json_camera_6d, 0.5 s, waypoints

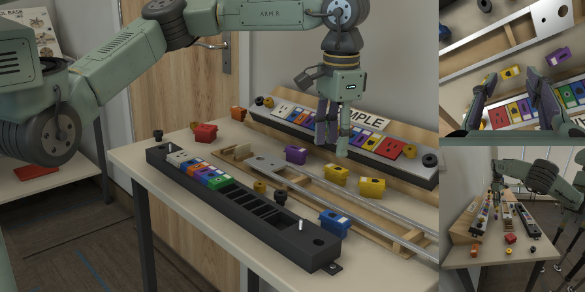R 220 -9 876, 2 92 40, -25 -38 89, 54. Base. Camera 438, -2 -92 -40
{"arm": {"position": [0.220, -0.009, 0.876], "rotation": [-0.969, 0.114, -0.219, -0.246, -0.383, 0.890], "gripper": 0.054}, "base": [0.000, 0.000, 0.000]}

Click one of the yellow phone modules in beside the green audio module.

{"arm": {"position": [0.239, -0.001, 0.886], "rotation": [-0.796, 0.260, -0.546, -0.604, -0.310, 0.734], "gripper": 0.054}, "base": [0.000, 0.000, 0.000]}
